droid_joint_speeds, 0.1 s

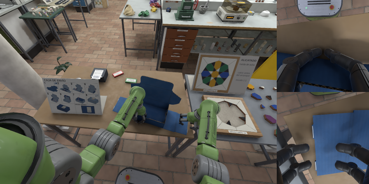R joints 10 -9 53 48 47 -113 -56, 506 -230 18, 4 17 -98, 12 98 18, 44, tips 19 -30 131, 18 30 131, -18 30 131, -18 -30 133. L joints -11 -9 59 40 48 -121 -39, 464 92 21, -15 -9 -98, 2 100 -9, 3, tips 18 9 147, 18 -10 147, -18 -13 147, -18 8 146. Torso joints 762. Base. Camera 101 13 803, 60 14 -78, 22 -97 0

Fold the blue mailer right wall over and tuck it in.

[-0.10, 0.00, 0.03, 0.07, 0.06, -0.11, 0.17, 0.65, 0.000, 0.000, 0.000, 0.000, 0.000, 0.000, 0.000, 0.000, 0.000, 0.000, 0.009, -0.007, 0.09, -0.01, 0.00, -0.02, -0.02, 0.02, -0.11, 0.98, 0.000, 0.000, 0.000, 0.000, 0.000, 0.000, 0.000, 0.000, 0.000, 0.000, 0.000, 0.000, 0.006, 0.000, 0.000, 0.00]
